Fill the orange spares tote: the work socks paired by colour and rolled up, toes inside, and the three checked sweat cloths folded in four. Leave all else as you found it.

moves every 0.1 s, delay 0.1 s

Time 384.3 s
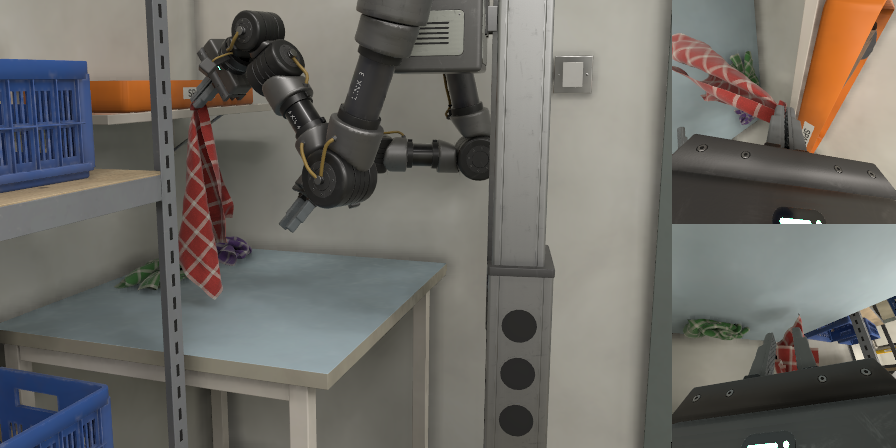C510 R469573661439572467549502413024e576538689 L428505637438559552453419535002e498535579

hold
hold
hold
hold
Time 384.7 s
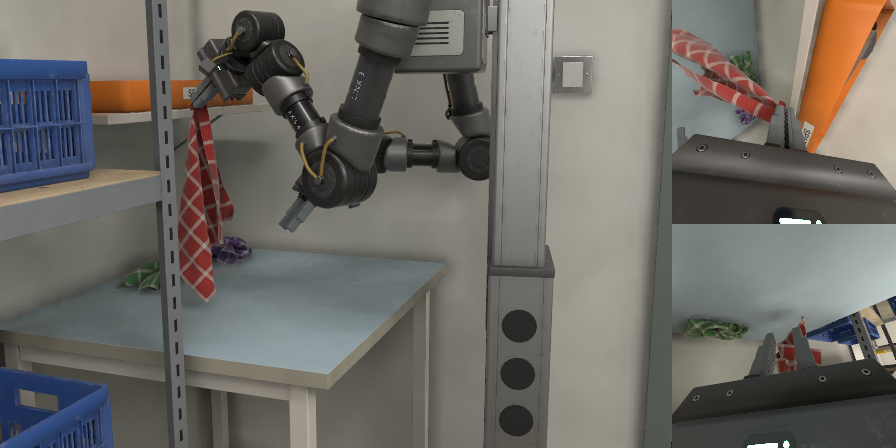C510 R469573661439572467549502413024e576538689 L428505637438559552453419535002e498535579

hold
hold
hold
hold
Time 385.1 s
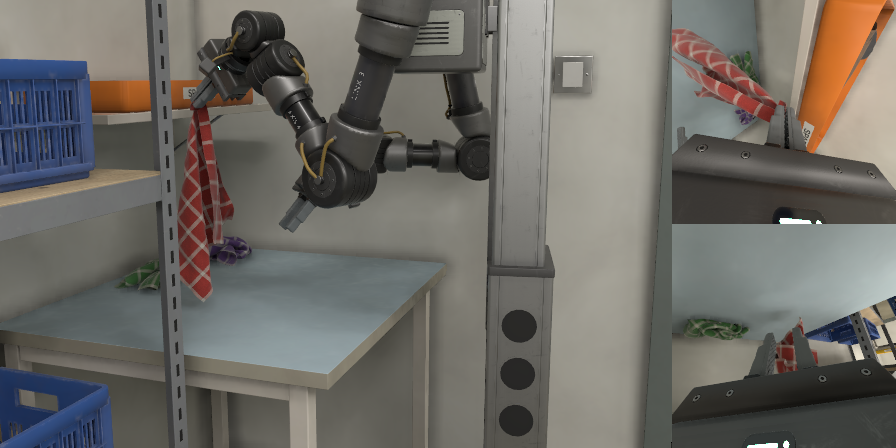C510 R469573661439572467549502413024e576538689 L428505637438559552453419535002e498535579

hold
hold
hold
hold
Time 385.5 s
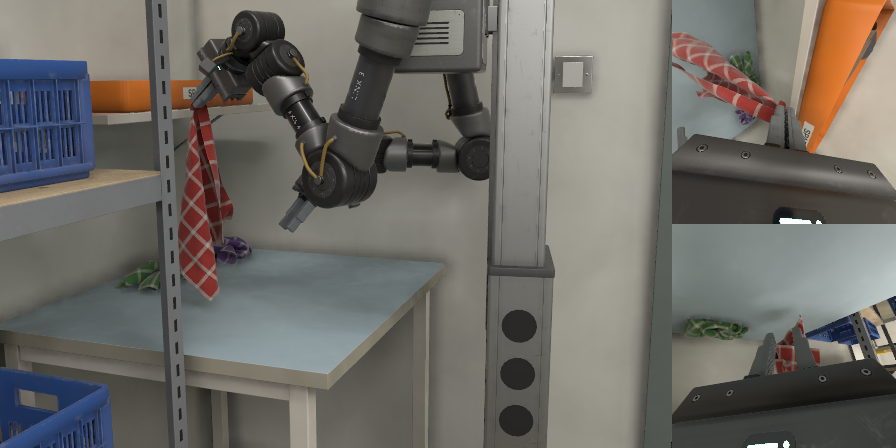C510 R469573661439572467549502413024e576538689 L428505637438559552453419535002e498535579

hold
hold
hold
hold
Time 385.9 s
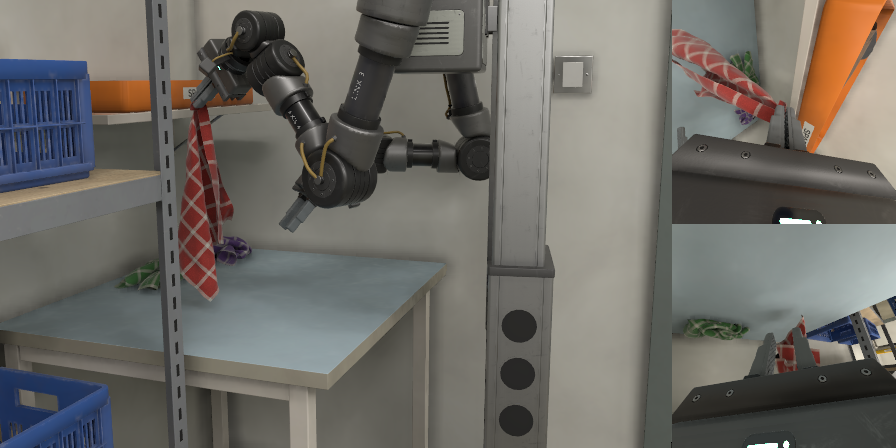C510 R469573661439572467549502413024e576538689 L428505637438559552453419535002e498535579

hold
hold
hold
hold
